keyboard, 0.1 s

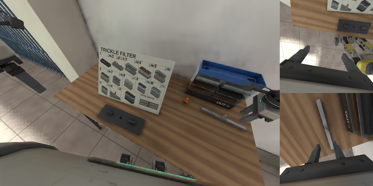R 485 411 182, 0 100 0, 61 0 79, 40. L -346 209 209, 0 100 0, 86 0 -51, 106. Base. Head 10 52. Camera 511, 0 79 62, 100 0 0

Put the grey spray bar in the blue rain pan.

R> w1
